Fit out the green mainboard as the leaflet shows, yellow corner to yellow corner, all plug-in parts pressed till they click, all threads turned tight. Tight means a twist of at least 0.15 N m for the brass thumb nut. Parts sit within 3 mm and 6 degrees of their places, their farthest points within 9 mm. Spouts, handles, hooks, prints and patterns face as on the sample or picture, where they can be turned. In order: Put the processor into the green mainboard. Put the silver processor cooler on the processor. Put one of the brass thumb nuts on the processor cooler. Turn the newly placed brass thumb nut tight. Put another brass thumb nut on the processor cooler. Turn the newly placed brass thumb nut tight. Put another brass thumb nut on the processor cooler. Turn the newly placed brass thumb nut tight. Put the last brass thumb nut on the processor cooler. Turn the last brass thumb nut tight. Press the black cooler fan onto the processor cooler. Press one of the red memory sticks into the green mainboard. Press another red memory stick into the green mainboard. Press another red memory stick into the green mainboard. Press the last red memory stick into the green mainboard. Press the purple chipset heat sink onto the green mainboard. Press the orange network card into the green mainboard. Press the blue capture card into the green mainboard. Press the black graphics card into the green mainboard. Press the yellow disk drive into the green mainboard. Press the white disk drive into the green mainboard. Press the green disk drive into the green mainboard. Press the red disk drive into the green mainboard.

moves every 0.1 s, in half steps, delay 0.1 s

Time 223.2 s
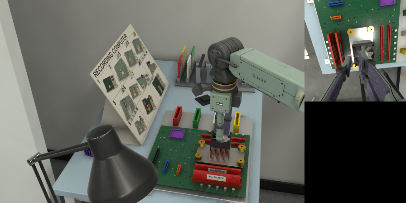C533 R542665466500600500541501591017e600612397

R530500604502532499500
R530504608502532499500
R529506607502532499500
R531508606502532499500
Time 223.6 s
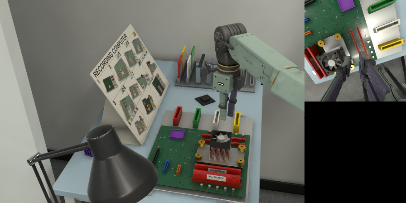C533 R549665489500600500561500579017e585610406

R530510604500532500500
R531512606500532500500
R529512607502532499500
R528512605502532499500
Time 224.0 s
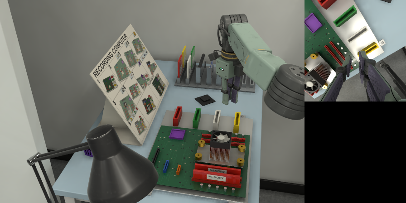C533 R555667512500600499579501562017e568607422

R529514607502532499500
R531516606502532499500e444510606
R530516604502532499500
R529518607502532499500
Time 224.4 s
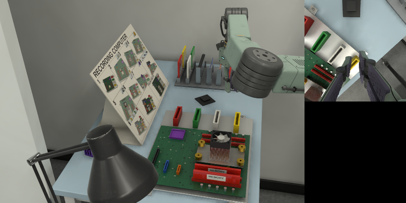C533 R562670534500600499591500542017e554607444

R528518605502532499500
R530518604503532501500
R530518604503532501500
R529520607502532499500
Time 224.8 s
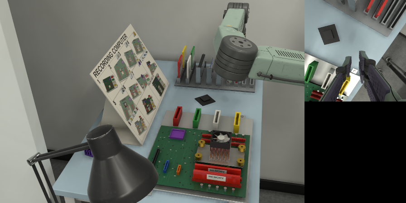C533 R568674557501600499598499519017e548609469

R529522607502532499500
R528522603501532502500
R528522603503532501500
R527522595503528501500
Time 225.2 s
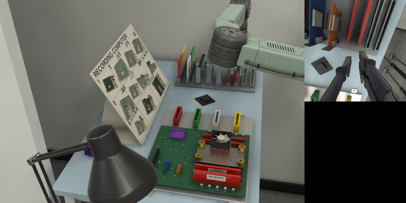C533 R575678580501600499600499494017e548613494

R521520580502524499500
R515516558502518499500
R506516532
R500512513503504501500
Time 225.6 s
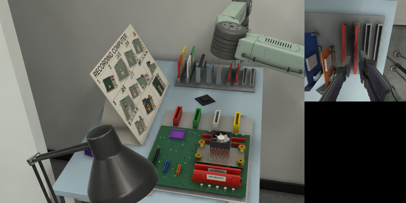C533 R580682597501600499597499476017e552617511

hold
hold
R497500499500498500500
hold
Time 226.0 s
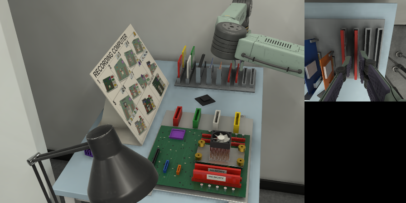C533 R580684599501600500597500474017e552618513

R500504500
R500510500
R502518499
R502524499
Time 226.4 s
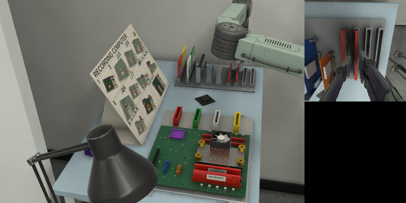C533 R580685599501600500597499475017e552618513

R502526499
R502522499
R500514500
R500506500
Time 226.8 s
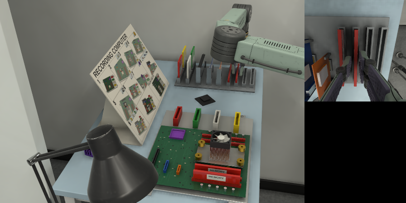C533 R581690599501600500597499475017e552621513

hold
R500500500500500500483
hold
hold
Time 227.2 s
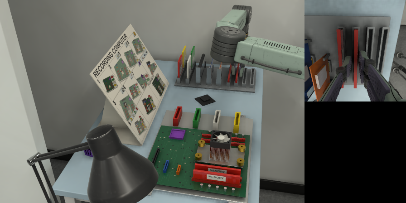C533 R581691599501600500597499475017e552621513

hold
hold
hold
hold
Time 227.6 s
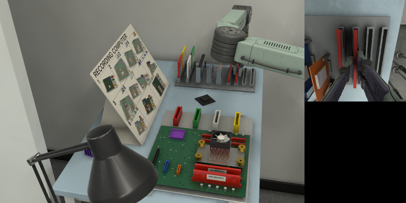C533 R581691599501600500597499475007e552621513

hold
hold
hold
R500486500
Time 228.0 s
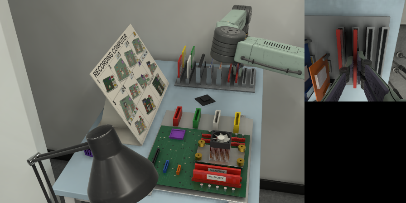C533 R581691599501600500597499475006e552621513

R499470498
R496452489500494500500
R492440473500488500500e494472472
R485442448500478500500e485474448
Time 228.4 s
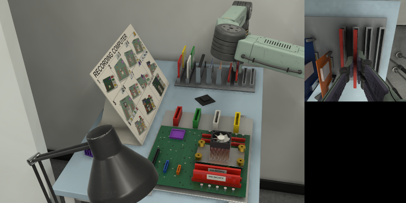C533 R580685598501600500597499477006e552618512

R478454425500470500500
R474472414500466500500
R473482412497464499500
R474490414497464499500
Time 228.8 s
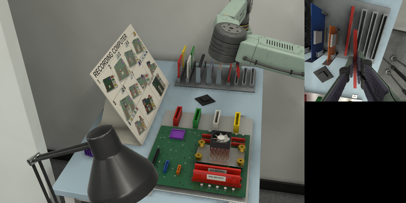C533 R576675583500600501600500496006e548612497

R473494412497464499500
R475496411497466499500
R475498411500464500500
R475502415500464500500
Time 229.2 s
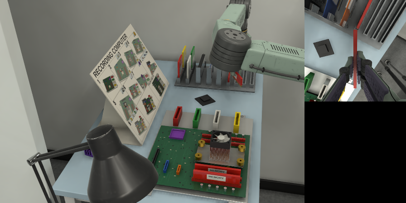C533 R570674564500600500597500523006e547609477

R473504412497464499500
R473504412497466499500
R474506414500466500500
R474508414500464500500
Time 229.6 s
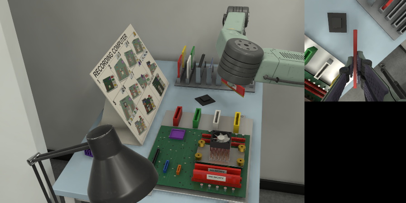C533 R565674546500600500588500547006e550608456

R474508414497464499500
R474508414497466499500
R473510412498464501500
R475510411500464500500e549510415
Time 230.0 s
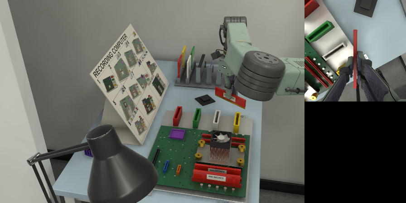C533 R559676527501600500573499569006e558608437

R475512411500464500500
R474512414498466501500
R473514412498464501500
R475514415498466501500
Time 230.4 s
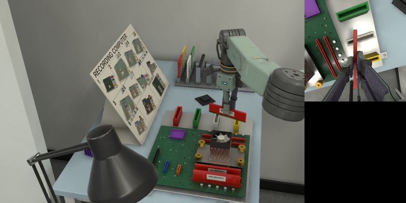C533 R554678508500600500552500586006e570609419

R476516419500468500500
R480516430500472500500
R486514450498480501500
R492516473497490499500
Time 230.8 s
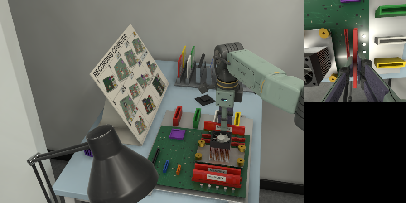C533 R549681493500600501532499595006e583611407

R497520493
hold
R501504502
R500500500
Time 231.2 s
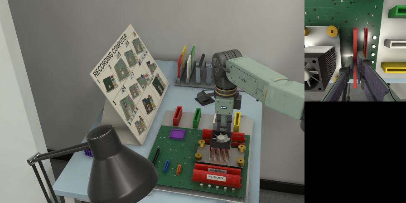C533 R548685488501600500526500597006e584612406

hold
hold
R500504500
R500508500500498500500
R500512500
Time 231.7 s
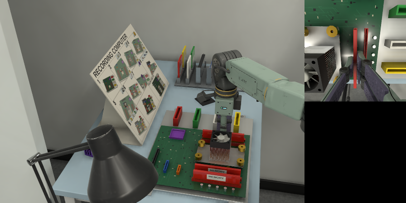C533 R548685488501600500526500597006e584612406

R500514500
R500518500
R500522500
R500528500500500500500
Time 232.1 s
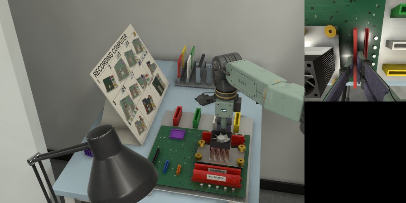C533 R548688488500600500525500597006e584613406

R500534500
R500536500
hold
hold
R500526500
